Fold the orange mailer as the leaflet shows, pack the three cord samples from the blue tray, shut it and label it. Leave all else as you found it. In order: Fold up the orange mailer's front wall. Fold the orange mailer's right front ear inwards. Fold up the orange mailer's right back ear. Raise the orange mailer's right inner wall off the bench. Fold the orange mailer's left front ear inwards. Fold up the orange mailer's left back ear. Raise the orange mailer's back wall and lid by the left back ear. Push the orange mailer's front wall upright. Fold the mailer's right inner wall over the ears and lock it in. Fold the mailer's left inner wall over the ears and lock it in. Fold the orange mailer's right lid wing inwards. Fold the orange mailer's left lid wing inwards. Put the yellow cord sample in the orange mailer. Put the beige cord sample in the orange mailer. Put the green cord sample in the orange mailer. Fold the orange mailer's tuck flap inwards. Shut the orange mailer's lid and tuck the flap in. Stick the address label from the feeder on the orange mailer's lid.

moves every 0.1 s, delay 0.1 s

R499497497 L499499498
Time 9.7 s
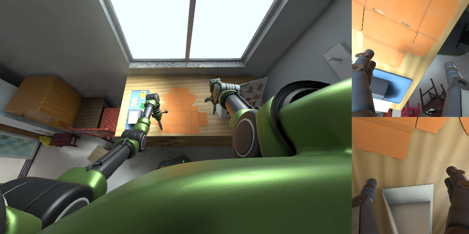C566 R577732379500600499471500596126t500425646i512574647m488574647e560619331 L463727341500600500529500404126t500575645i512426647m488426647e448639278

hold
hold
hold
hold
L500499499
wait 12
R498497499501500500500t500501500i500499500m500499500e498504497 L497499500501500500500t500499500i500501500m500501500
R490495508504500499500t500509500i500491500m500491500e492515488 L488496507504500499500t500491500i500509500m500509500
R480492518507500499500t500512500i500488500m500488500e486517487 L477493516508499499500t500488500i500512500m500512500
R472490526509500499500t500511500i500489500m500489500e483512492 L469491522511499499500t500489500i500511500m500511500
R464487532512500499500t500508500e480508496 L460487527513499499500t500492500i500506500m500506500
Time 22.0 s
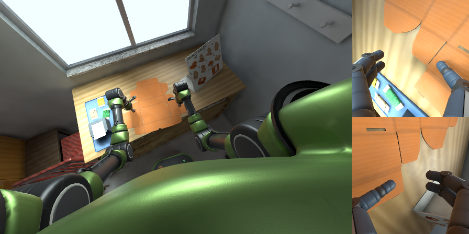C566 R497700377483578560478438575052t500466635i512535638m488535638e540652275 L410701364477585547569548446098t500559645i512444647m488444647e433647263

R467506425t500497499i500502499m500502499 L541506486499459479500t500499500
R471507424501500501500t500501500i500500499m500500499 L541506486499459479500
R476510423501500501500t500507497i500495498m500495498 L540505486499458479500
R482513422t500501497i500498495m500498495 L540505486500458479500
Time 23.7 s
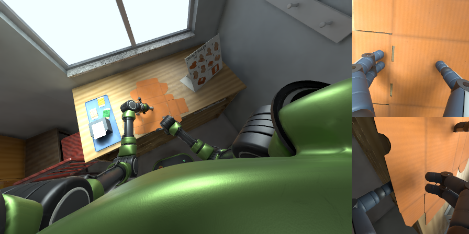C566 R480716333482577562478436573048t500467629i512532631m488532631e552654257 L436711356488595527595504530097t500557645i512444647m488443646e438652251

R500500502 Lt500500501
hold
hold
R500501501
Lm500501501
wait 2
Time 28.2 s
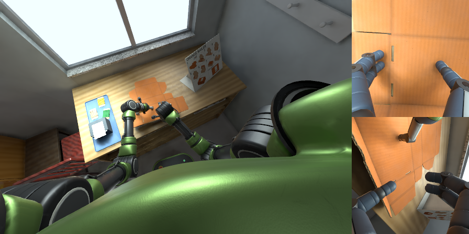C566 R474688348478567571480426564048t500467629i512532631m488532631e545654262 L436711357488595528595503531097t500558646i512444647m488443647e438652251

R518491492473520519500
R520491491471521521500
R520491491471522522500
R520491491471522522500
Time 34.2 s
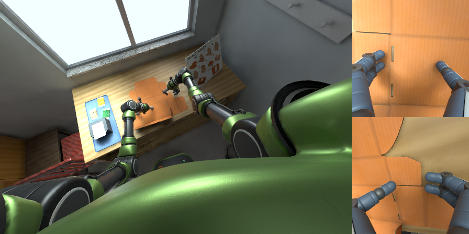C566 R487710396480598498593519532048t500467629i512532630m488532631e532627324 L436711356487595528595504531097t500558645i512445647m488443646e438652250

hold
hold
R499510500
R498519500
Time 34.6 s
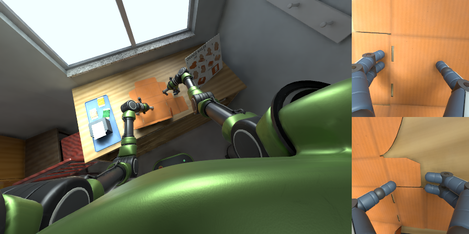C566 R487711396481598498593518532048t500467629i512532630m488532631e532627325 L436711356487595528595504531097t500558645i512445647m488443646e438652250

R494518498
R491510496
R489503495499500500500
R490501494
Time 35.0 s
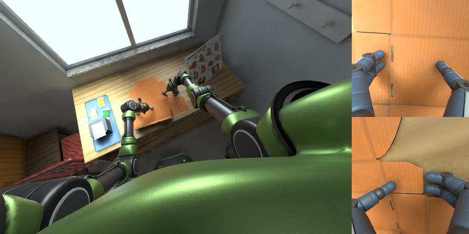C566 R485715396481598498593518532048t500467629i512532630m488532630e530621330 L436711356487595528595504531097t500558645i512445647m488443646e438652250

R493498495498499501500
R495494495497498502500
R496488495496498504500i500498500
R495481495495498507500i500497500
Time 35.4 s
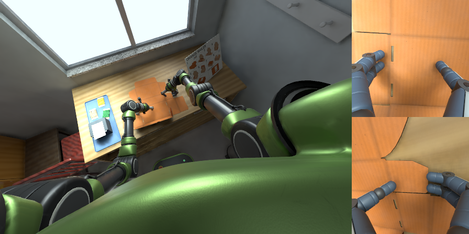C566 R483714395480598495592520533051t500467629i512535631m488536631e529618331 L436711356487595528595503531096t500557645i512445647m488443646e438652250

R493475495494499510500m500495499
R490470494494499513500i500494499m500494499
R485468492493500516500i500493499m500492499
R480468489493500518500i500492499m500491498
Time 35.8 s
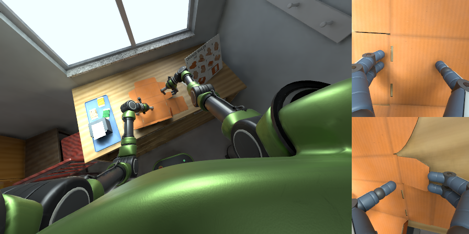C566 R481705395468594489589534532052t500467629i512536631m488537632e531621330 L436711356488595528595503531096t500557645i512445647m488442646e438652250

R474472487493500518500i500491499m500490498
R470479485494499517500i500492499
R468487485494499514500m500494500 L499509496498501502500
R469494486496500511500
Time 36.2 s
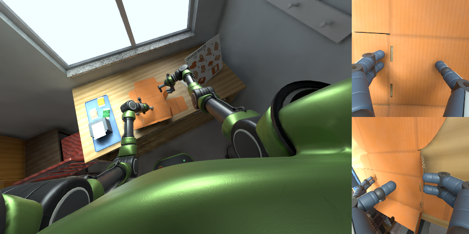C566 R473696392453587484582549530043t500467629i512527629m488527628e531623329 L436711356488595528595503531096t500557645i512445647m488442646e438652250

R477503489504500506500i500502502m500501502
R485509492512500501500i500504502m500503502
R489513493514500495500i500506502m500505503
R487513493512501490500m500505502
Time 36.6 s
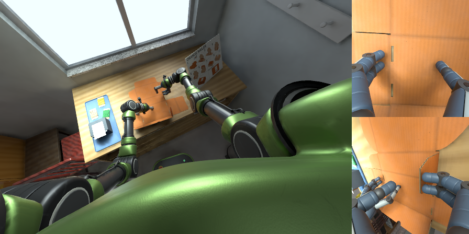C566 R466698389450586490579550534044t500467629i512529630m488528630e530628322 L436711356488595527595503531097t500558645i512445647m488443646e438652250

R481516492508502488500i500503500m500504501
R474518490505502489500i500502500m500503500
R472521489504501492500m500502500
R474523490503501494500m500502500
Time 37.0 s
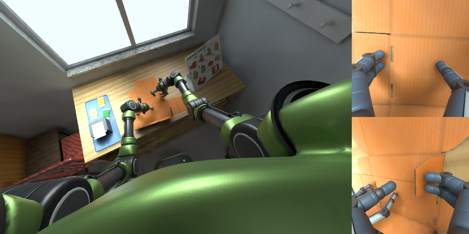C566 R459704386461592497585538536048t500467629i512532631m488533631e525631318 L436711356488595528595503531097t500558645i512445647m488443646e438652250

R480524492503501494500
R486522495502501495500
R493515497m500499500
R498504499501500498500
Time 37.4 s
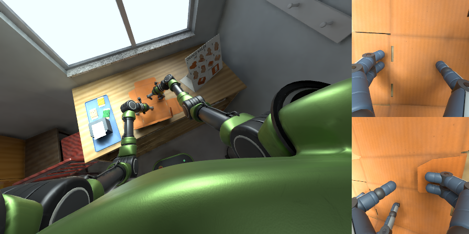C566 R454711384466594500588532536048t500467629i512532631m488534631e521629318 L436711356488595527595503531097t500558645i512445647m488443646e438652250

R507484502
R517465504500500499500
R531457504497500498500
R542461501495500495500
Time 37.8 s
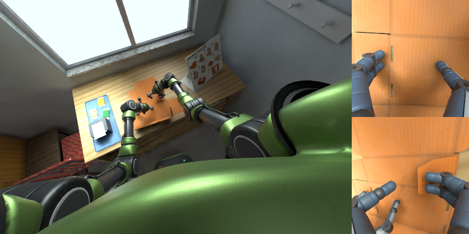C566 R458703386468595500588530536048t500467629i512532631m488533631e524633315 L436711356488595527595503531097t500558645i512445647m488443646e438652250

R549467498492500493500
R552472497492501493500
R556485494494501494500
R560500490497500495500
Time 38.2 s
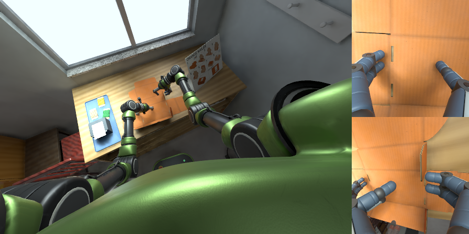C566 R475693385474596493591527533048t500467629i512532631m488533631e531636312 L436711356488595527595503531097t500558645i512445647m488443646e438652250

R563512486
R564517486500500497500
R563521487
R560525489501500497500
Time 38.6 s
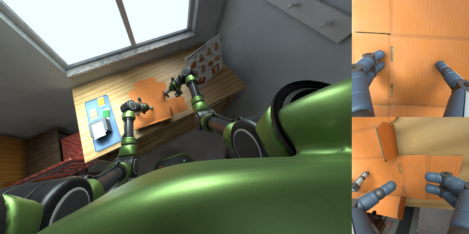C566 R496698380477597492591524533048t500467629i512532631m488533631e539642306 L436711356488595528595503531097t500557645i512445647m488443646e438652250

R557532492
R552535495501500497500
R537527497500500498500
R520515498
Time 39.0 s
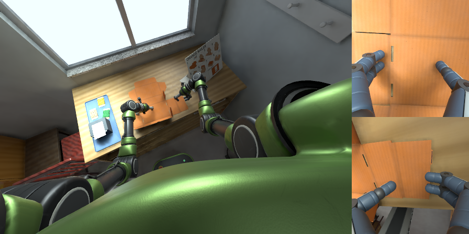C566 R513709378480598493592521533048t500467629i512532631m488533631e545644303 L436711356488595528595503531096t500557645i512445647m488443646e438652250

hold
hold
R499500500
hold
hold
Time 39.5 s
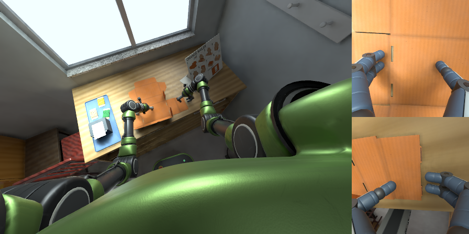C566 R515710378480598493592521533048t500467629i512532631m488533631e545644303 L436711356488595528595503531096t500557645i512445647m488443646e438652250

R498511500
R496519499500499500500
R494519498
R492511497
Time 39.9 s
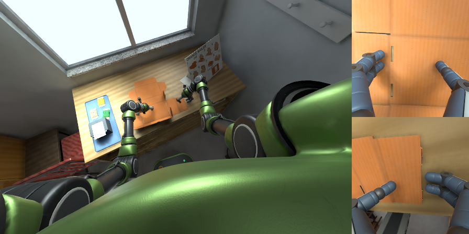C566 R514714378480598493592521534048t500467629i512532631m488533631e545643304 L436711356488595528595503531096t500557645i512445647m488443646e438652250

R491504497
R490502496
R492498496m500499500
R494494497
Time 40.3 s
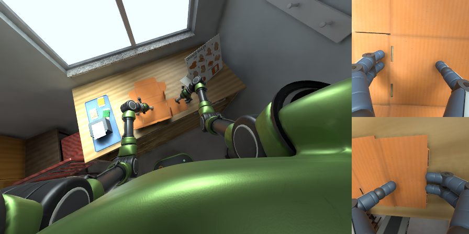C566 R512715378481598493592520534049t500467629i512533630m488533630e544643304 L436711356488595528595503531096t500557645i512445647m488443646e438652250

R495488497499500502500
R495482497498500504500i500496500m500496500
R493475496497500507500
R489471495496500510500i500494499m500494499
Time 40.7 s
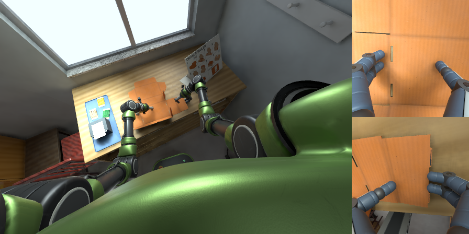C566 R510710377478597492591524533052t500467629i512536632m488536632e544644303 L436711356488595528595503531096t500557645i512445647m488442646e438652250

R483468492495499514500i500493498m500492498
R477468490494499518500i500492498
R469471487493499520500i500491498m500490498
R466476486492500519500i500491499
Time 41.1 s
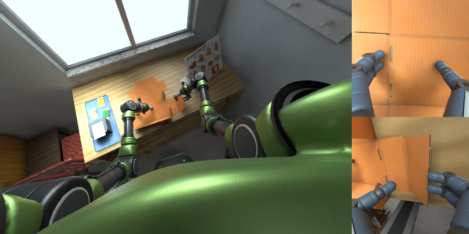C566 R504699375462591487586540532049t500467629i512533629m488533629e544644303 L435711356488595528595503531096t500556645i512445647m488442646e437652250

R480481491495500512500i500493500m500493500
R501485499498500504500i500497501m500497501
R519493507501500498500i500499501m500499501
R528503511502500495500i500503501m500504501
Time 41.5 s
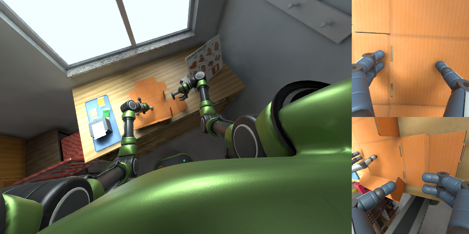C566 R502693374454587483582548530042t500467629i512527630m488527630e546644303 L436711356488595527595503531096t500557645i512445647m488443646e438652250

R531513512502500494500i500505501m500505501
R531519511502500494500 L500509497
R524528508502500495500
R516534505
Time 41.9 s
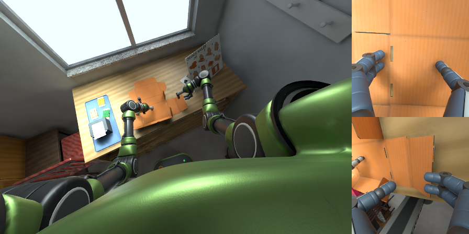C566 R512699378460590485585543531047t500467629i512531631m488531630e548642306 L436711356488595527595503531096t500557645i512445647m488443646e438652250

R508529502501500498500m500501500
hold
hold
R500501500500500499500
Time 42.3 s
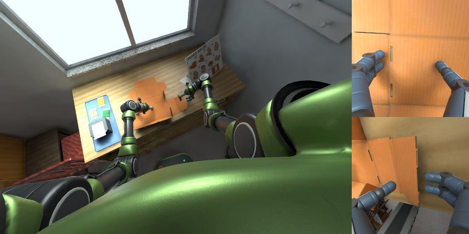C566 R514706379461591486585541532047t500467629i512531631m488532630e548641308 L436711356488595527595503531096t500557645i512445647m488442646e438652250

hold
hold
R499511499
R498521498 Lt500501501i500499500m500501501
R493521497 Lt500502501i500498500
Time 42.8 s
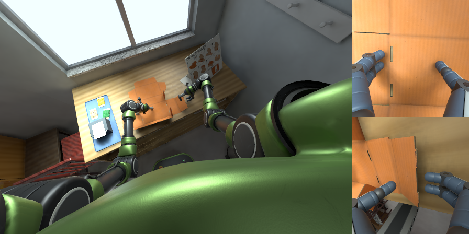C566 R514707379462591486586541532047t500467629i512531631m488532630e548641309 L436711356488595527595503531096t500557645i512445647m488442646e438652250

R486513495
R478504492500500502500
R472497489499500504500 Lt500503500
R471484488498500507500
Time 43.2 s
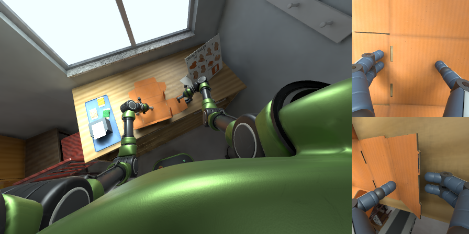C566 R509712377461591486585542532047t500467629i512531631m488532630e546641308 L436711356488595528595503531097t500557645i512443647m488442646e438652250

R471471488497500509500 Lt500503500
R471460488500500508500
R469454485503500506500 Lt500504501
R462455481507500504500 Lt500504500
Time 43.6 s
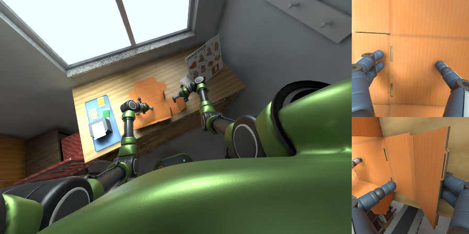C566 R500703373453587485581549531048t500467629i512532631m488532630e544644302 L436711356488595527595503531097t500557645i512443647m488443646e438652250

R454459477508500504500 Lt500505500m500501501
R447470474508500504500
R445481473508500504500
R450494475508500504500 Lt500505500
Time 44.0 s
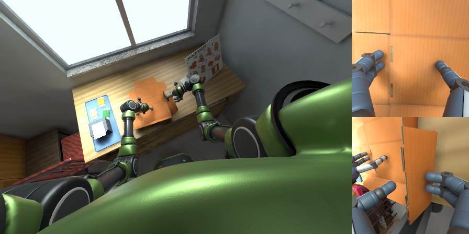C566 R485690366450586493580549536048t500467629i512532631m488533630e541649291 L436711356488595528595503531097t500557646i512443647m488443647e438652250

R461501481507500504500m500499501
R490495497504500502500 Lt500506500
R518482514500500498500 L500506497
R533466521496501492500 L497488496t500505499m500499500
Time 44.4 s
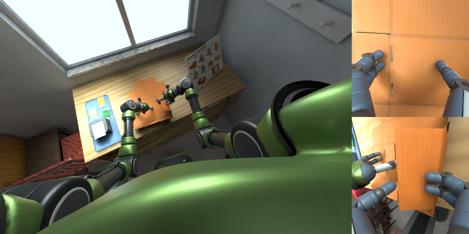C566 R475688362448585499578548539047t500467629i512532631m488531630e540650287 L436711357488595527595503531097t500558646i512443647m488444647e438652251

R532457519494501488500m500500501 L493470494t500504499m500499500
R521464510495501489500 L493466496t500495500i500502500m500503500
R511478503497501493500 Lt500487501i500507500m500508500
L497490496t500497500i500499500m500499500
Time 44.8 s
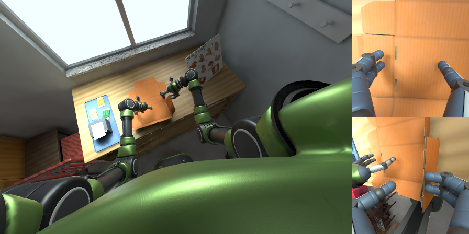C566 R484676366458590494584541536048t500467629i512532631m488532631e540648292 L434704354487596526595505530098t500559646i512444647m488445647e438652248

Rm500500499
hold
hold
hold
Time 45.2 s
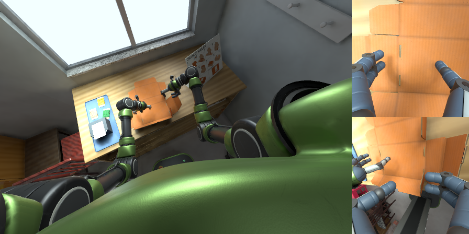C566 R485675367459591494585540535048t500467629i512532631m488532631e540648293 L434702354486596526595505530097t500557646i512443647m488444647e438652249

hold
L500500500
hold
hold
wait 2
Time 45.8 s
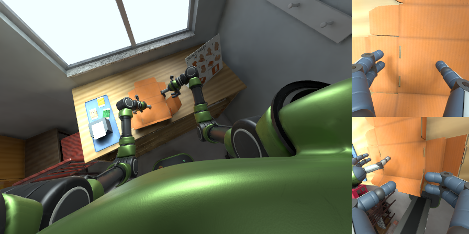C566 R485675367459591494584540535048t500467629i512532631m488532630e540648293 L434703354486596526595506530098t500558645i512443647m488443647e438652249

R485503494510503490500t500491511i500508511m500508511 L493490496t500492500i500507499m500507499
R471506489521505480500t500484516i500512515m500512515 L485480493t500488500i500510499m500511499
R460511485527507473500t500485514i500516514m500516514 L478472491t500488500i500511500m500511500
R458517484527507474500i500511507m500511507 L477471486501501498500t500488493i500512494m500513493
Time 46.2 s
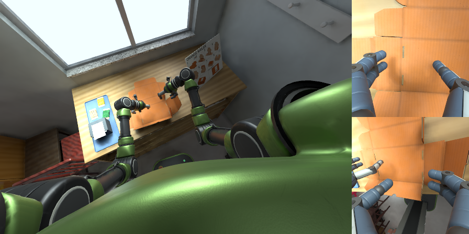C566 R478678365476596511591519536074t500453643i512544644m488544644e537649287 L430698353486595526595505530079t500548646i512451646m488452646e437652248

R460533485520505483500t500495502 L487474471506503492500t500488488i500512490m500513489
R465550487 L501478452511507484500t500488485i500513485m500513485
R477566491 L511481438516509478500t500497499i500503500m500501500
R489572494501500499500 L516483431518511475500t500491498i500507498m500506499
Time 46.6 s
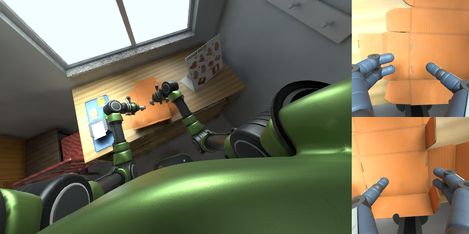C566 R467689362491596528594499534084t500449645i512550647m488550646e535651281 L428691343498594534596493526052t500535633i512466635m488467634e438653241

R497564497 L517491429520511473500t500499499i500501499m500501499
R501551499 L518500430520512472500t500491494i500508495m500508495
R501535499 L518510431519511473500t500487492i500510494m500510494
R501524499 L517517437517509476500t500502497i500499496m500499496
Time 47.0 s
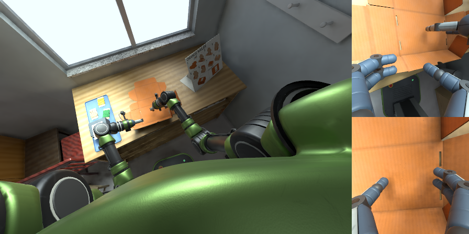C566 R465709361492596528594498534085t500449645i512550647m488550646e534651280 L433688321530581551591461508042t500529632i512470634m488470634e446654221

R501514499 L514527454512506484500m500496498
R502511499500500501500m500499501 L509536475
L504543491
Rm500498502 L501543500
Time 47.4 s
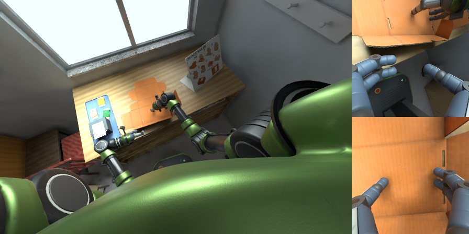C566 R465711363492595529594497534085t500449645i512550647m488551645e533651281 L437697308547566558583445496046t500532630i512468631m488469631e455652215

L493527516
L486508533499500500500
Rm500497503 L484491543494500498500
L487483543489500495500
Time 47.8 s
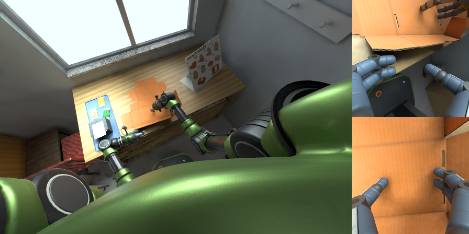C566 R465711362493595529594497533085t500449645i512550647m488551646e534651281 L434704315548567557583444497047t500533630i512468631m488468631e448654222

L495480540485501491500
Rt500500501 L502479538483502488500
L510481537483503486500
L516483536485503485500
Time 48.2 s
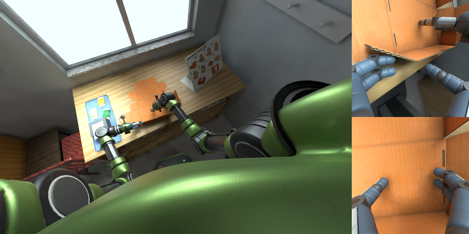C566 R465711362493595529594497533085t500449646i512550647m488551646e534651281 L434698328557570544575435506048t500533630i512466631m488468631e438654234

Rm500496502 L523488533490503486500i500502500
L527492528496502488500
L531499517501502490500i500503499
Rm500495502 L534505506503501491500i500501500
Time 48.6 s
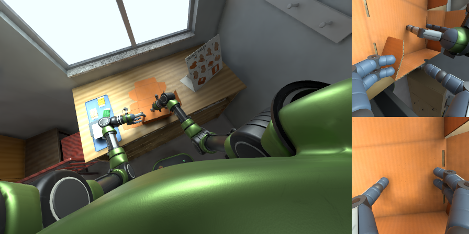C566 R465711362493595529594497533085t500449646i512550647m488551646e534651281 L442695337568564536566425510048t500533630i512468631m488466631e435653242

L532509497503501494500m500502500
Rm500495502 L527512492m500502500
Rm500497501 L522513490
Rt500504500i500497500m500496501 L516513490
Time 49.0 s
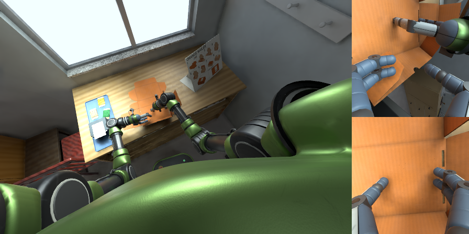C566 R465711362493595529594497533085t500449646i512550647m488551647e534651281 L452698335571560537562422507047t500533630i512468631m488468631e437654239

Rt500508500i500494500m500494500 L510509493
Ri500493500m500493501 L503502498
Rt500507500i500496500m500493501 L491484507
Rt500505500i500500501m500494501 L479466515
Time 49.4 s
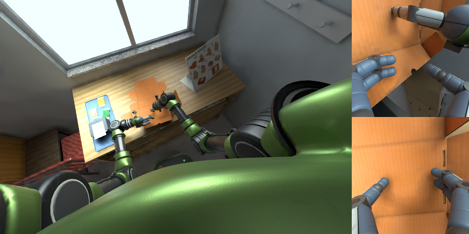C566 R465711362492595529594497533081t500450645i512544647m488552646e534651281 L453699334571560537562422507047t500533630i512468631m488469631e438654237

Rt500503500i500502500m500495501 L474458515499499501500
Rt500501500i500503500m500496501 L477460510499499503500m500499500
L481464505498499504500
Rt500500501i500502500m500497502 L481469504498499505500
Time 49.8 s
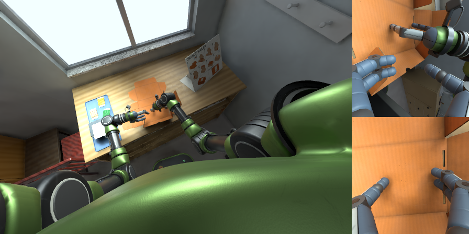C566 R465711362492595529594497533082t500450645i512547647m488552645e534651281 L445685337569562537564423509047t500533630i512468631m488468631e436653240

Ri500502500 L471485514495499509500
L459502526491498513500
R502511499 L450516536488497517500
L447521540487497518500
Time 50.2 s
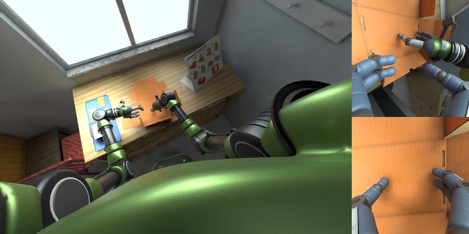C566 R465711362492595529594497533083t500450646i512548647m488551645e534651281 L433684344560573533572433516047t500533630i512468631m488468631e430651249

Ri500501500 L448524540487497519500
L449527541486497521500
Rt500499500m500498501 L454532541485498523500
L460534540484498524500
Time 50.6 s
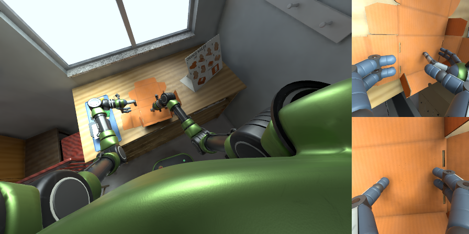C566 R465711362492595529594497533083t500450646i512549647m488552645e534651281 L418692355544587523583450526047t500533630i512468631m488468631e423647261

L473526528488499518500
L486514515
hold
L500501501
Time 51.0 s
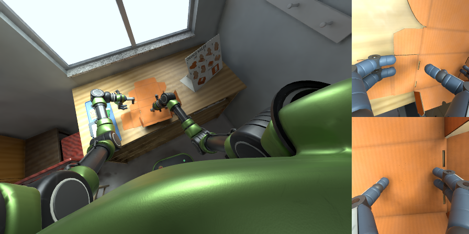C566 R465711362492595529594498533083t500450645i512549647m488552645e534651280 L409700363528595512590470532047t500533630i512468631m488468631e417638275

hold
hold
L495519507497500504500
L491535513495500508500
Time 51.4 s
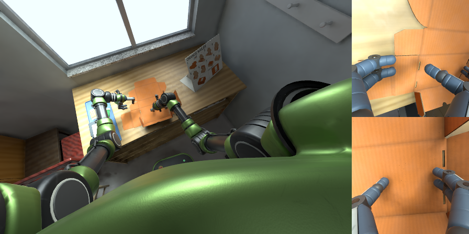C566 R465711362492595529594498534083t500450645i512549647m488552645e534651281 L409700364527596512590471532047t500533630i512468631m488468631e417638276

L492533513495500507500
L495519508497500505500
hold
L500502500
